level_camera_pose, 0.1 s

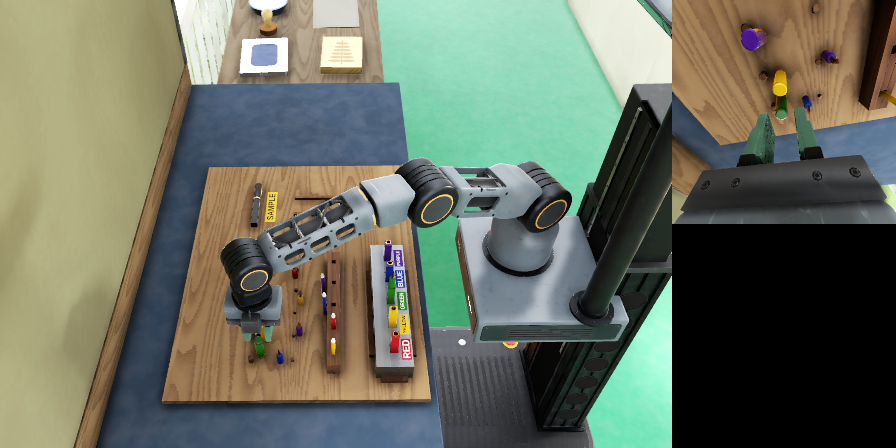R -155 990 659, 1 100 0, 100 0 -5, 27. Base. Camera 1088, -1 73 68, 100 1 0
R461747415501600500600500495027 B500500500

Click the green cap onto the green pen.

R460750414500600500600500496027
